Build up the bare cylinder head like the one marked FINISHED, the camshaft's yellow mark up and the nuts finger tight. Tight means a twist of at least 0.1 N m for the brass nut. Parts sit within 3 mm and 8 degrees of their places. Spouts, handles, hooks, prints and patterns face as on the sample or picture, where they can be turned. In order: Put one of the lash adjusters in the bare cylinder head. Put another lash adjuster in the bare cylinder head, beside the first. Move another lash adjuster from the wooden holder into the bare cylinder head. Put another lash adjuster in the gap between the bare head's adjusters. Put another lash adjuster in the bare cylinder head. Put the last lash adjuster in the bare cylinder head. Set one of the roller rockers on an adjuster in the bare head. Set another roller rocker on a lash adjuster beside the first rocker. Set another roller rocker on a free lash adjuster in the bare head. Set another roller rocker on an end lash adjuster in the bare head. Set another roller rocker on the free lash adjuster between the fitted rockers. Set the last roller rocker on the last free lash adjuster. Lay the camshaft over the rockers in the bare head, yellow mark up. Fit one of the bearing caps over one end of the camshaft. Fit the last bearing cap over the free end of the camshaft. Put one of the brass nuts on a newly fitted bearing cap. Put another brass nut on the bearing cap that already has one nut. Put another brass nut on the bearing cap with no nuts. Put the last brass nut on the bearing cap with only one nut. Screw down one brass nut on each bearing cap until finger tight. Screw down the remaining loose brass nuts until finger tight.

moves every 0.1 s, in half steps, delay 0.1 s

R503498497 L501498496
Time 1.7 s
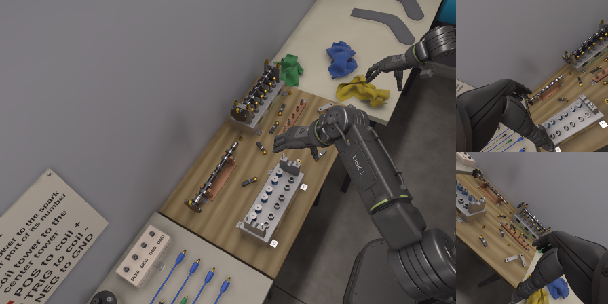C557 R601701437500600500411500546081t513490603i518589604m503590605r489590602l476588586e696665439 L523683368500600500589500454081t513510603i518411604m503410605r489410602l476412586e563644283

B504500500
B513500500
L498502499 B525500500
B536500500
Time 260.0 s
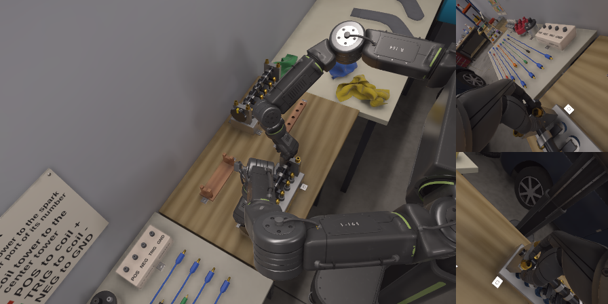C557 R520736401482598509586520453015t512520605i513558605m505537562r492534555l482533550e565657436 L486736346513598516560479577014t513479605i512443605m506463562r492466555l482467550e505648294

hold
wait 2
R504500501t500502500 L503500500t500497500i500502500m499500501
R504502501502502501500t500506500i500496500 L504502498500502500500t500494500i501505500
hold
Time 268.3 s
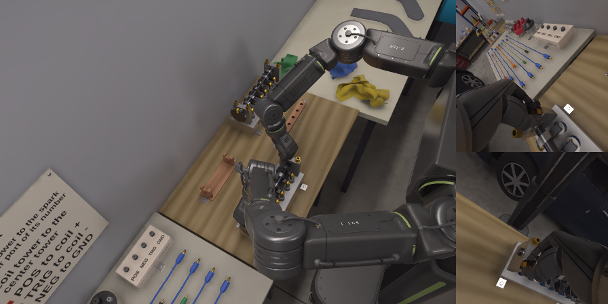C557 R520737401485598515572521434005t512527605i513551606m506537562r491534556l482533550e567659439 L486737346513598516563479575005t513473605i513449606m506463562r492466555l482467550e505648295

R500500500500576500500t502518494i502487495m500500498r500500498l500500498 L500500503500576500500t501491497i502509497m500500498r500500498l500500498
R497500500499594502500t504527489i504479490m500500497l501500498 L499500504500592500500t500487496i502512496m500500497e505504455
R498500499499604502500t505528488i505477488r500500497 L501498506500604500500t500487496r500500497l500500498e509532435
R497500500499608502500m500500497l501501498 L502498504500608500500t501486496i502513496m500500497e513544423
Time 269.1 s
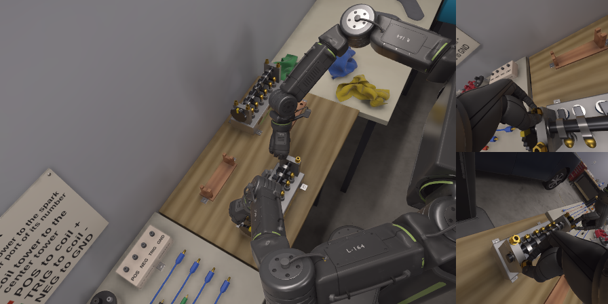C557 R520737400505598521477522405002t512528605i513548605m506537557r491534552l482534547e574651447 L486737347520598496596479482003t512472605i513451605m506463557r492466552l482466546e508653277

R502500504499608502500m500500498r500500498l500500498e514488511 L505500504500610500500t502480492i503517492r500499498l500500499
R502500504499608502500m500500498r500500498l500501498e518514519 L505500504500608500500t502479492i503518492m500500499e509506482
R502500504500610500500e515528517 L505500504500608500500t503478491i504519491l500500499
R502500504502610501500i505476488m500501498r500501498 L506500502501608498500t503477490i503520491m500500499
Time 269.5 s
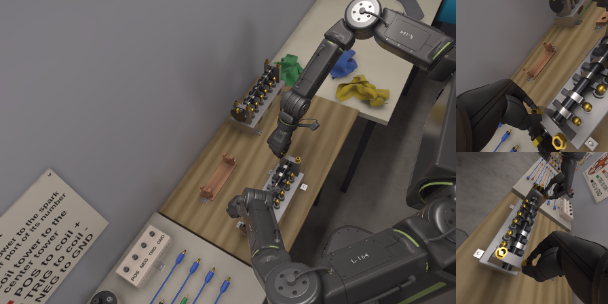C557 R520737401516598514425521438002t513529604i513549605m506537555r492534550l482534544e577648450 L486737347514598484565479427003t513472605i514452605m506463556r492465549l482466545e510654272

R502500504502612501500 L507500503500608500500t507476490i499521490m500500499r500499499l500499499
R502500504502612501500 L504500501500608500500t508474489m500500498
R502500504500612500500 L504500501500610500500
R503500505500610500500e476522478 L507500501501610498500t505472487i505523488r499500499l500500499
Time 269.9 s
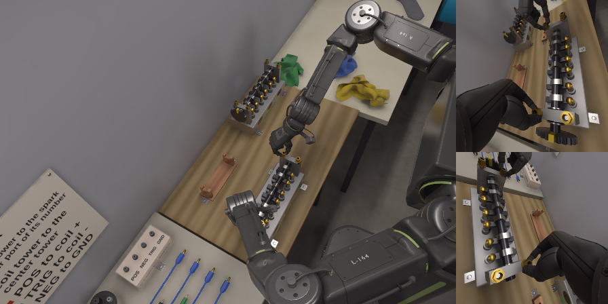C557 R520737401521598501402521496002t513529604i513549605m506538553r492534548l482534544e578653451 L486737347501598479509479403003t513472605i513452605m506463555r492464548l482465544e510656272

R503500505500610500500e468512469 L508500499501610498500
R505500504503610500500t503526488r500501499l500501499e462498461 L508500499500610497500
R505500504501610498500e451476443 L508500499498610499500
R505500504501610498500e448458434 L507500498498610499500t501473488m500499499r500499499e482506560
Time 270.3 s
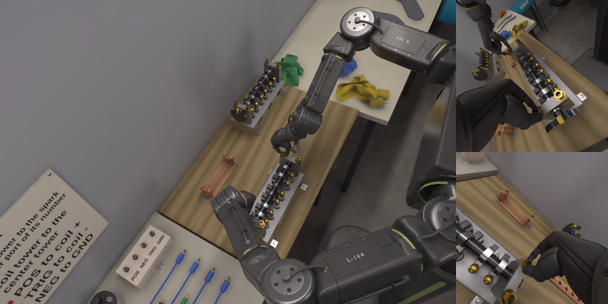C557 R520737401517598488420521556002t513529604i513549605m506538553r492535548l482535543e574656447 L486737347488598483448479417002t515472605i513452605m506463554r491464548l481465543e509660277

R507500503501610498500e455466438 L507500498500610500500
R507500503503612500500e460478442 L505500497500610500500e485490560
R509500502501612498500e464482443 L505500497499610502500e483476569
R507500501500604500500e470480445 L504500495499602502500e490472566
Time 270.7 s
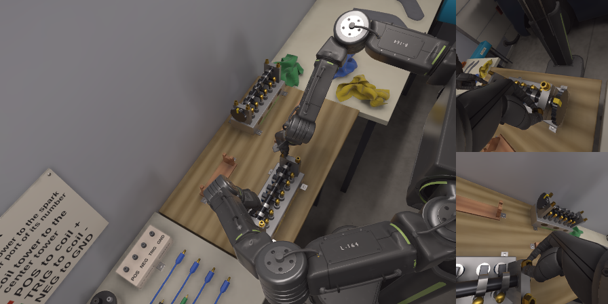C557 R520737401506598480470521593002t512528604i513549605m506538553r492535547l482535543e566650437 L487737347481598494408480466003t514472605i513452605m506462553r491463547l481465543e506660286

R507500501500574500500 L503500497497572500500
R504500501 L503500500499538502500
L503500500
hold
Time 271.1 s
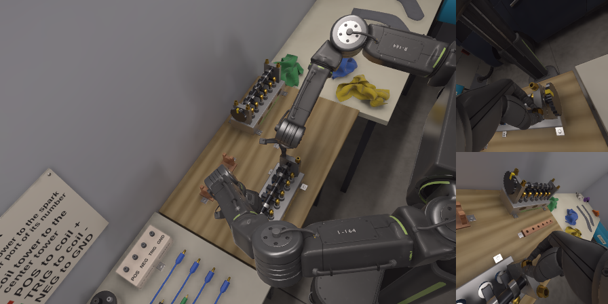C557 R520737401496598480517520596002t512528604i513549605m506538553r492535547l482535543e562647430 L487737347480598503403480511003t514472605i513452605m506462553r491463547l481465543e505657294

hold
R503498503t503521492i503482492r500501500 L503498500t501479491i504518492
R503496503t501507498i501494498r500501500 L503496500t500493498i501506498
R502494501t500499500i499500500r500499500 L503494500t500501500i500499500
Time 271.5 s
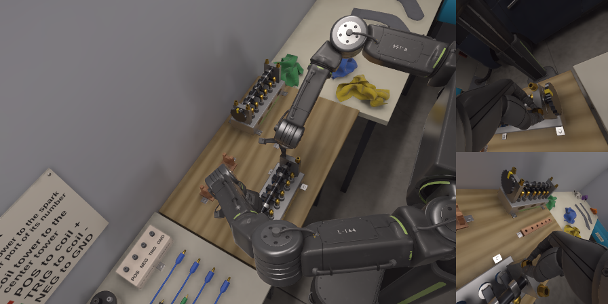C557 R520737401496598480518520596002t512528605i514549605m506538553r492535547l482535543e562647430 L487737347479598503403479513003t514472605i513452605m506462553r491463547l481465543e505656294

R502494501500494500500t500499500i497502500r500499500 L502494501499492502500t500501500
R502494501500458500500t501499500i499502500e503486503 L503494503500458500500t501502500i500499500
R500496500500416500500t501499500i499502500 L502496504500418500500t501502500i500499500
R500498500500384500500t501494500i499506500m500500501r500500501l500499501e520484532 L502496504500388500500t500506500i500495500m500500501r500501501l500500501e507498457
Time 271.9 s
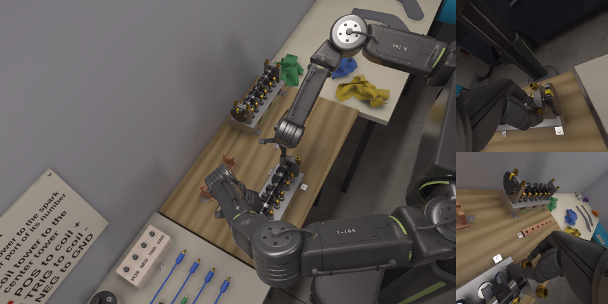C557 R520737402498598480511520597006t512526605i514551605m506538553r492535547l482535543e563646430 L487737347479598501402479506006t514474605i513449605m506462553r491463547l481465543e505656293

R498500499498372499500t501493499m500500502r500498502e533512558 L502498504500376500500i499492500m500501505r500500503l501501503
R498498499500368500500t500496499m500499506r500499505l500498504 L501498506500372500500t499504500i500494500m500501504r500501504l500501503
R498498499500368500500t500499500l500499503 L499498507500372500500t499501500m499501506r500502506l501502504e513482452
R500498497500368500500i500501500m499500505r500500503l501499505e543512558 L499498504502372501500m499501505e513488449
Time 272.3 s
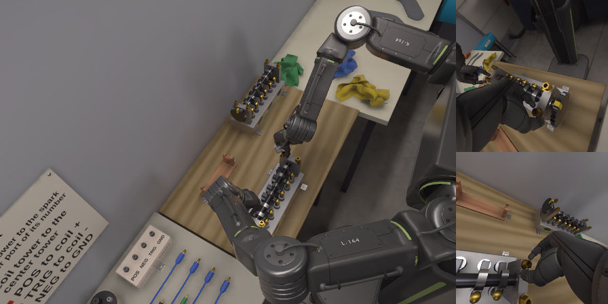C557 R520737401512598483445521581014t513520604i513556605m506538555r492534549l481534544e567645438 L487737347483598487421478442014t514479605i513443605m506463556r491464550l482466545e506655284

R501500496500368500500m499500502r500500502e546524561 L499498502503374500500r500500502l501501503e516496451
R501500496499368502500m500500502r500500502l501499503 L500498500503374500500m500500502r500500502e516504451
R503498497497368500500m500500502e537522543 L499498502503372500500m500500502e518510458
R503498497497370500500r500500502l500500501e529516531 L499496502502372501500l500500501
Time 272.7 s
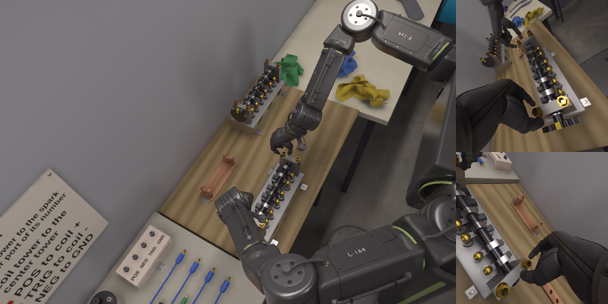C557 R520737401521598497404521518014t513520605i513557605m505537560r492534553l482533549e574647447 L486737347496598479482478404014t513479605i513442605m505464561r491465554l482467549e509653275

R503498497497370500500m500500502e523528526 L497496500503372500500
R503498497497370500500 L497496500502372501500e502510491
R503498497499368502500 L498498499502370501500
R505500497497368500500 L497500497502370501500
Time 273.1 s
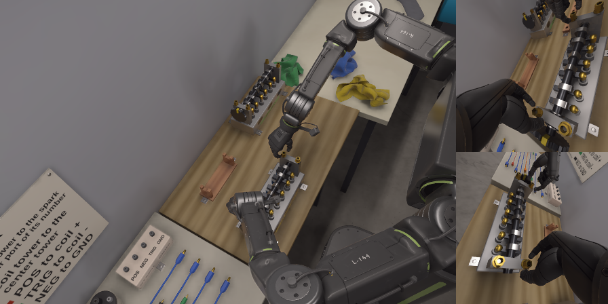C557 R520737401518597513419523445014t513521605i513557605m505537562r492534555l482533550e578651451 L486737347512598482553478418014t513479605i513442605m505464562r491466555l482468550e511654271

R507498495497366500500 L497498497502370504500e488516531
R508498496497366500500 L500498497500372503500e482504547
R510498498497366500500 L501498496500372503500
R508498499497366500500e461522456 L504498495499372502500e476490568
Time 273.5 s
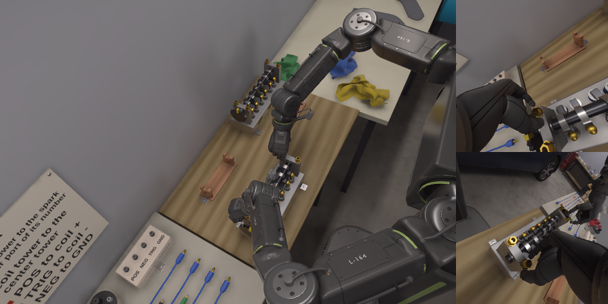C557 R520737401504597522482522404014t513521605i513557605m505537562r492534555l482533550e577660451 L486737347521598496595479478014t513479605i513442605m505464562r491466555l482468550e509657274

R508500499498366499500e453506447 L504500495498372499500e476464586
R507500501500366500500e445478437 L504498495498372499500e479440599
R506498502500374500500e449472438 L505496494497378500500e486442597
R505496504500412500500 L504494495496412502500e493460569
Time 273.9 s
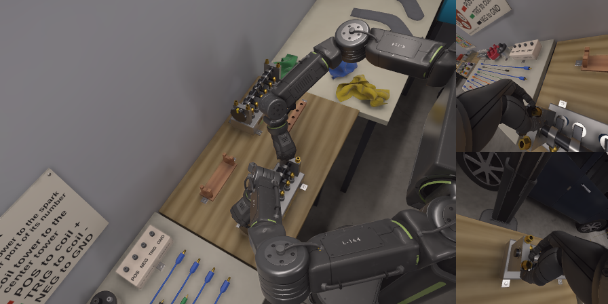C557 R520737400488598517556521420014t513521605i513557605m505537562r492534555l482533550e570662443 L486737346519598512585478549014t513479605i513442605m505464562r491466555l482468550e506653287

R503496503500454500500 L504496498497452500500
hold
hold
R503500500
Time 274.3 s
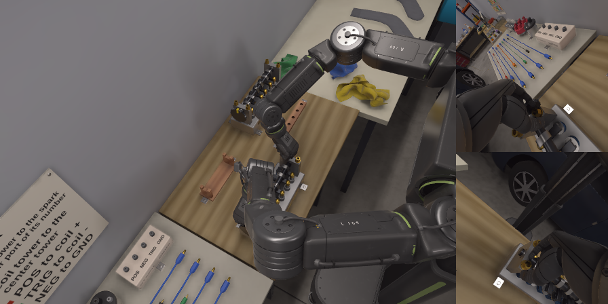C557 R520737401483598511582521447014t513521605i513557605m505537562r492534555l482533550e566659438 L486737346513598517560479577014t513479605i513442605m505464562r491466555l482468550e505648295

hold
hold
hold
L501498498
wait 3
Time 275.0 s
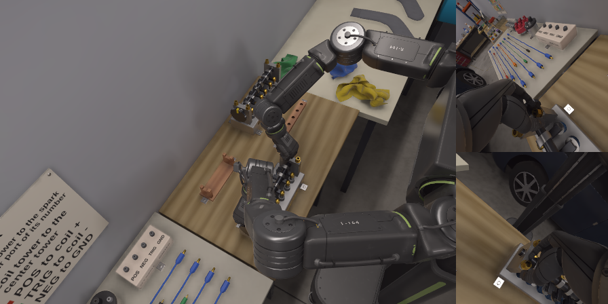C557 R520737401482598511582521447014t513521605i513557605m505537562r492534555l482533550e566659438 L486737346513598517560479578014t513479605i513442605m505464562r491466555l482468550e505648295

R502502501t500504500i500498500 L503502500t499496500i499503500
R502504501t500506500i500496500 L504504498t499494500i499505500
Rt500506500i500496500 Lt500494500i500505500
Rt500506500i500495500 L503502500500502503500t500494500i501506500
R503500500500508500500t500505500i500495500 L503500500499510502500t500499500i501506500
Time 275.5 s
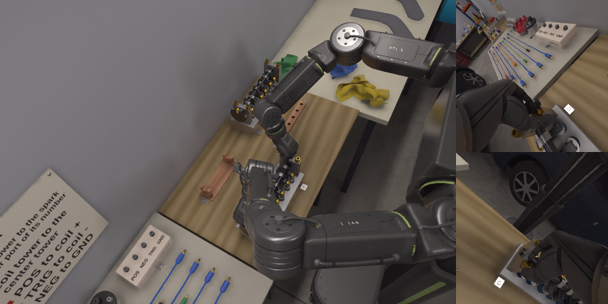C557 R520737401482598511582521447008t513525605i513554605m505537562r492534555l482533550e566659437 L486737346513598517560479578008t512475605i513446606m505464562r491466555l482468550e505648295

R503498500500520500500t500502500i500495500 L502498501499520502500t500499499i500506500
R503498497500540500500t500500499i500495500 L502498501500538500500t500496499i500502500
R501500498500556500500t501508497i501494498e512496517 L502498501500556500500t500488497i501508497m500500499l500500499e503490484
R501500498500578500500t502519493i503485494m500500498r500500498l500500498 L500500503500578500500t501487496i502509496m500500498r500500498l501499498
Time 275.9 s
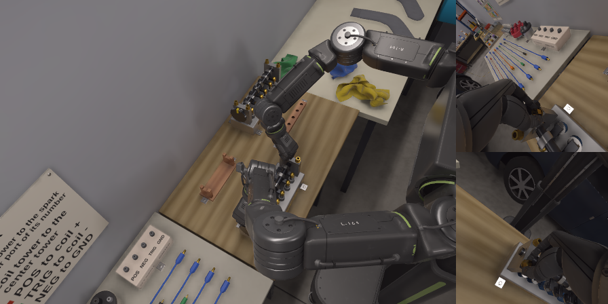C557 R520737401484598513576521438005t512527605i513551606m505537562r492534555l482533550e567660439 L486738346514598515568480571005t513475605i513450606m505464562r491466555l482468550e505648294

R498500499500596500500t503528489i504478489m500500497 L500500503500596500500t501486496i502511496m500500497e507506454
R498498499500608500500t504529488i504476488r500500497l501500498 L502500504500606500500t501485495r500500498l501500498e510532431
R498498499500612500500m500500497l501501498e529474534 L502500504500610500500t501484495i502511496m500500497r500500498l500500498e514554419
R498500499502612501500t505527488m500500497r500500498 L502500504500610500500t501484495i502513495r500500498
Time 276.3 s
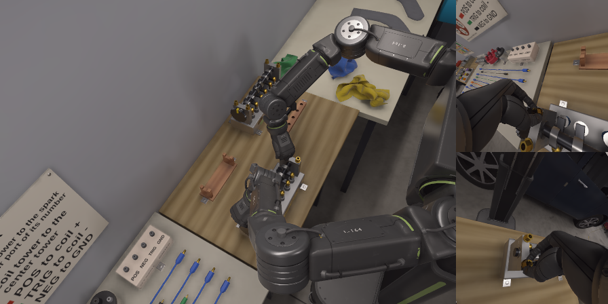C557 R520737401493598520535521409002t511529604i515549605m505537560r492534553l482533548e571658444 L486738346520598506594480528002t513472605i513451605m505464560r491466553l482467548e506648287

R497500500500612503500r500500498l500500498e519454518 L502500504500612500500t501483494i502514494m500500498r500500498e515526437
R499500502499612502500t505527487m500500497r500500498l500500498e516452513 L502500504500612500500t501482494i502515494m500500498r500499498l500499499e514520447
R500500503499612502500e512462510 L503500503501612498500t502480493i503516494l500499499
R500500503500612500500m500500498r500500498l500500498e509468505 L503500503501610498500t502479492i503517493m500500498r500499498l500499499e510504472
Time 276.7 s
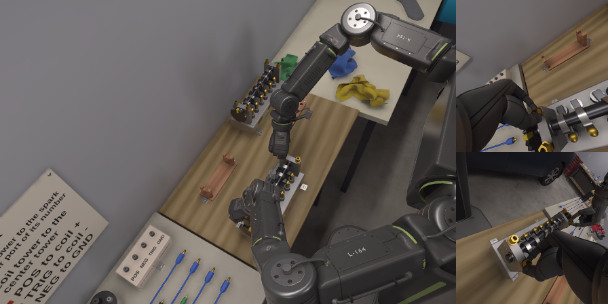C557 R520738401506598521471522407001t512529605i514549605m505537557r492534551l482533546e574651448 L486738347519598491591479464002t513472605i513451605m505463558r492466551l482467546e509654275

R500500503500614500500m500500498r500501498e509486508 L505500504503610500500t502478491i503518492l500500499e507506482
R502500501500612500500e515520517 L505500504502612501500t502477491i504520491m500499498
R500500503500614500500 L506500502500612500500t503476490i503520491r500500499l500500499
R499500504500614503500 L507500503500612500500t507476490i499521490
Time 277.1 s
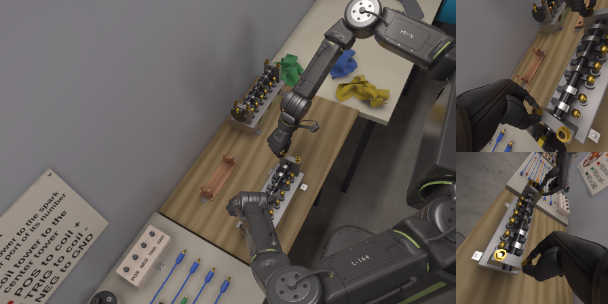C557 R520738401518598512420522445001t512529604i514549605m505537554r492534548l482533544e577647450 L486738347510598482549479416001t510471604i518452605m505463555r492465549l482466545e511654271

R501500506502616501500t505527488m500501499r499501499l500501499 L504500501500610500500t508474489m500500499r500499499
R501500506502614501500 L506500499501612498500t506472487i504522489r500499499l501499499
R502500504502614501500 L506500499501612498500i505523488m500500499
R503500505502614501500e470518470 L508500499501612498500
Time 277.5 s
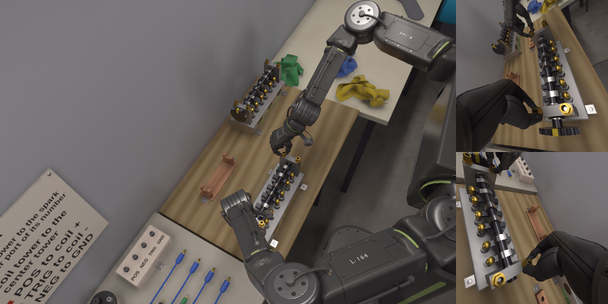C557 R520737401521598498403521507002t512529605i514549605m505538553r491535548l482534543e577653451 L486738347496598479488479403002t514471605i514451605m505462554r492464548l482466544e510657273

R503500505503614500500e462506461 L508500499498612499500
R505500504501614498500e455480448 L507500498498612499500e482506560
R505500504501614498500e451476440 L507500498498612499500
R505500504501614498500e452472435 L505500497500612500500
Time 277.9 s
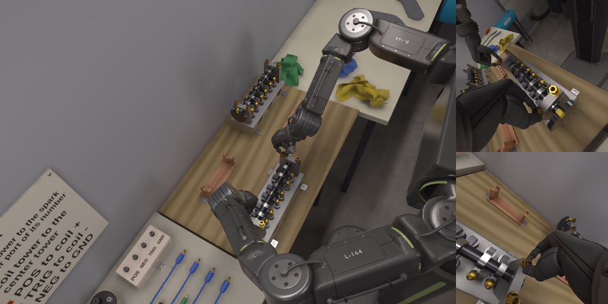C557 R520738401515598485428521566002t512529605i514549605m505538553r491535547l482534543e572655445 L486738347485598486430479432002t514471605i513451605m505462554r492464548l482465543e508661280

R506500502503614500500e458472435 L505500497499610502500e487492564
R506500502501614498500t506528487r500501499l500501500e462474436 L505500497499602502500e490478564
R507500501501608498500e467478442 L503500497497588500500e487472557
R504498501501578498500 L503500497497558500500
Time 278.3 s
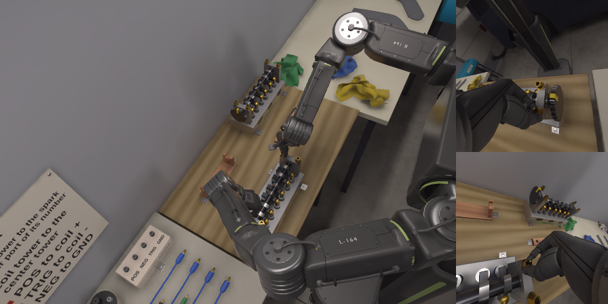C557 R520738401503598479485521597002t512528605i514548605m505538553r491535547l482535543e565649435 L487738347479598498403479488002t514472605i513452605m505462554r492464548l482465543e506659289

hold
hold
hold
hold
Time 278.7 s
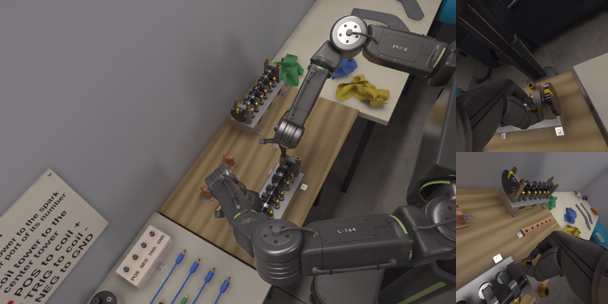C557 R520738401496598480518520596002t513528605i514548605m505538553r491536547l482535543e562648430 L487738347479598503403479513002t514472605i513452605m505462554r492464548l482465543e505657294

Rt505522491i502483492 L503498500t502478491i503517493m500500499r500500499
R502496501t502508498i501494498 L503496500502500501500t501492498i501506498
R502494501t500499500i499501500 Lt500501500i500499500m500500501r500500501
R502494501500494500500t500499500i498502500 L503494500500492500500t501501500i500499500m500500501r500500501
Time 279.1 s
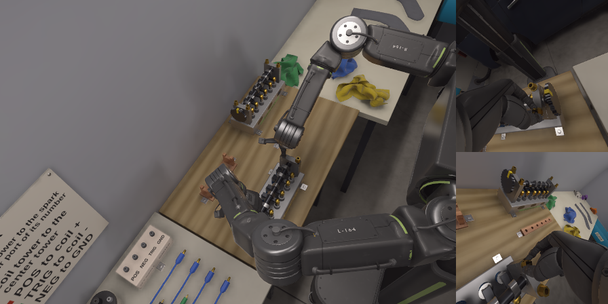C557 R520738401496598480518520596002t513528605i517548605m505538553r491536547l482535543e562648430 L487738346479598503403479513003t513472605i513451605m505462553r492464547l482465543e505657294

R500494503500458500500t500498500i499502500 L502494501501454498500t501502500i500499500
R500496503500418500500t500498500i499502500e511478514 L502496504501412496500t501502500i500499500e504502470
R500498500500388500500t500494499i499505500m500500501r500499501l500499501e520486532 L502498504502380494500t500506500i500495500m500500501l500501501
R500498497500376500500t501493499i499506500m500499504l500500502e529506550 L499498504502368494500t499506499i499492499m500502503r500500502l500501503
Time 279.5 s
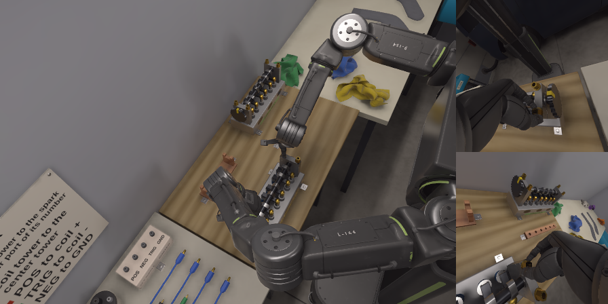C557 R520737402500598480498520598007t512525605i515551605m505538553r491536547l482535543e563646431 L487737346480598499402480491006t514474605i513449605m505462554r492464548l482465543e505657291

R500498497500372500500t501495499i499505500m500500505r500498505l500499503e538516561 L499498504505364494500t499504500i499493500m500500503r500502505
R498500499500372500500t500499500m500500505r500499504l501498505 L499496504507362495500t499501499i499497500m500502504
R500498497500372500500t500501500i499501500m500500505e541512557 L499498502508362496500m500501503r500500503l501502503
R500498497500374500500m500500502r500500502l500500502 L498498499510364498500i500501500m500501503r500500502e523494434
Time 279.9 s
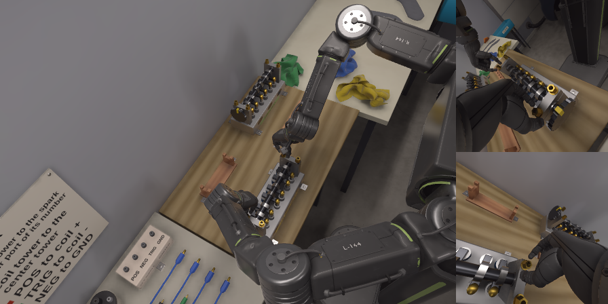C557 R519737401515598486432521570016t513519604i513557605m506538557r491534551l481534546e569646440 L486737347489599487438483424015t513480605i512441605m505463557r492466552l482466546e508655280

R501498496499380502500t500501500m500500502r500500502l500500501e539516547 L498498499508370499500r500500502l500501503e522500441
R503500497497386500500m500500501l500500501 L502496501510378500500m500500502r500501502e520514450
R503498497497392500500r500500502e531520535 L503496503510384500500
R503498500497394500500m500500501l501500501e519516521 L503496503510386503500m500500502e514528470
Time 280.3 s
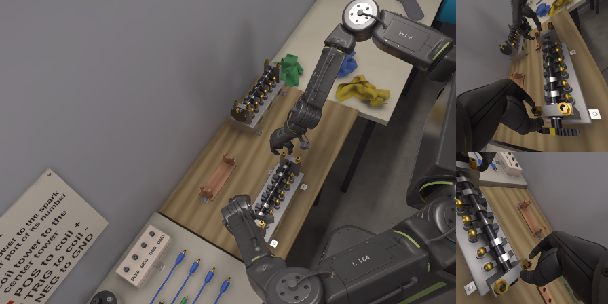C557 R520737401521598499403521507014t513521604i513557605m506537560r491534553l482533549e575647448 L486738346500599487510487401013t513479604i512442605m505465560r492466555l482468549e512654269

R501498498499404502500r500500502 L503496503509384505500m500499501
R501498498499436502500m500500501 L499496502507376508500m500499501
R501498498500468503500 L496494499508368509500
R503500500m500499501 L497496500507364511500m500499501e480536550
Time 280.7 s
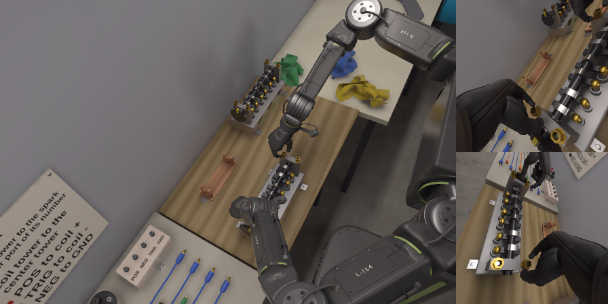C557 R519737401519598510413521455014t513521604i513557605m506537561r492534555l482533550e578649451 L487738346506600493570491430014t513479604i512442605m506464561r492466555l482467550e514660265

L500496500504376511500e473524568
L502498501501416508500
hold
L503498500499486502500
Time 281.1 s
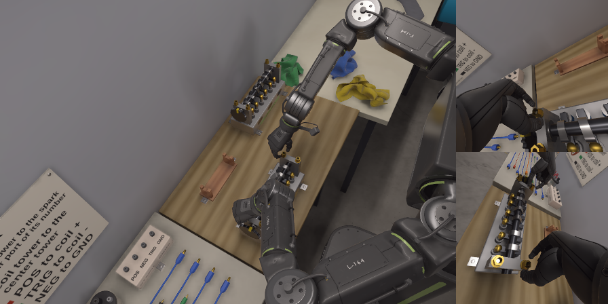C557 R519737401518598511416521451014t513521604i513557605m506536562r492534555l482533550e578648450 L486737346504600500600496492014t513479604i512442605m506463562r492466555l482467550e510664273

hold
hold
hold
hold
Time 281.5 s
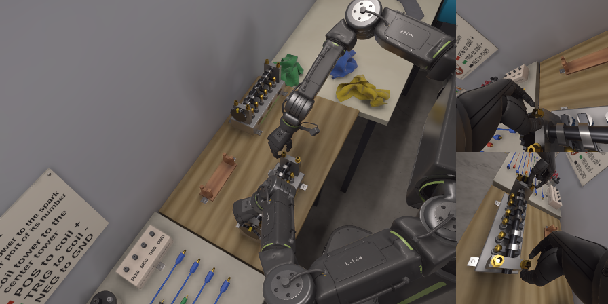C557 R519737401518598511416521451014t513521604i513557605m506536562r492534555l482533550e578648451 L486737346503600500600497499014t513479604i512442605m506463562r492466555l482467550e510665275

R503502500498500499500t500504500i500496500
R503504500t500505500i500495500
R503504500 L503500500
R503502500500502500500t500504500i501495500
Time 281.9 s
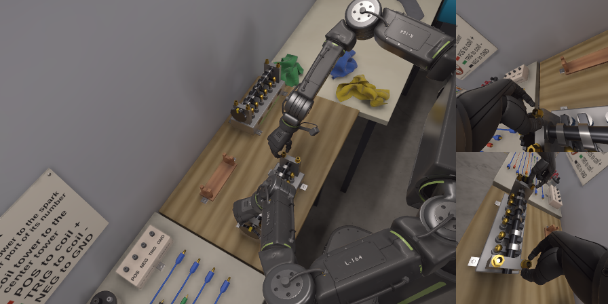C557 R519737401518598510416521451008t513524604i513554605m506536562r492534555l482533550e577649450 L486737346503600500600497498014t513479604i512442605m506463562r492466555l482467550e510665275

R503500500500510500500t500504500i501495500
R503500500500520500500t500504500i501495500
R502500501500536500500t500499500i500495500
R503500503500552500500t500506498i500495498
